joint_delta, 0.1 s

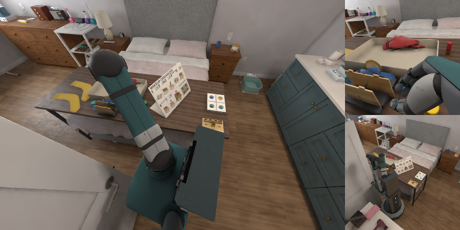R joints 33 34 130 -37 64, 531 -261 978, 70 19 -69, 19 -98 -9, 16, tips 15 31 124, 21 62 125, 4 62 125. Torso joints 707. Base. Head -70 55. Camera -35 105 1648, 20 -54 -82, -94 -34 0

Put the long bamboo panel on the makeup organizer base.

Rt500500500i500501500m500500500 B508500497 E500500
